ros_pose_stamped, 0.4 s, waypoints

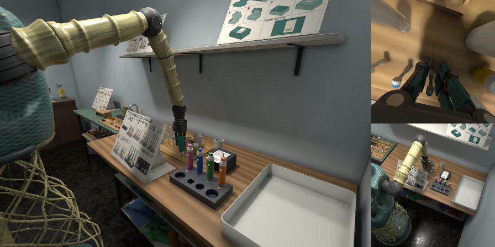R 777 -235 845, 1 0 -100, -8 -100 0, 20. Base. Camera 7 -945 1335, 72 62 -32, 65 -76 -2
pose: {position: {x: 0.7765, y: -0.2347, z: 0.8453}, orientation: {x: -0.999, y: 0.042, z: -0.004, w: 0.001}}
gripper: {position: 0.0199}
base: {forward: 0.0000, left: 0.0000, turn_left: 0.000}

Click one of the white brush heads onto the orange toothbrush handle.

pose: {position: {x: 0.7767, y: -0.2349, z: 0.8512}, orientation: {x: -0.999, y: 0.042, z: -0.004, w: 0.001}}
gripper: {position: 0.0002}
